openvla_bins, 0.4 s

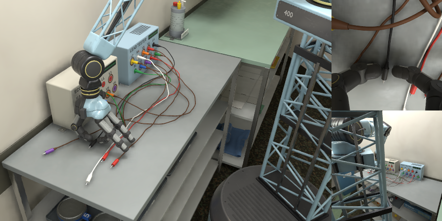R -246 106 1193, -1 89 46, 96 14 -24, 17, tips 0 -21 158, 30 125 157, 0 19 160, -30 125 157. Base. Camera 790, 4 -82 -57

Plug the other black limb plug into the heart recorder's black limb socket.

128 133 131 128 128 128 28 128 128 128 128 128 128 128 128 128 128 128 128 128 128 128
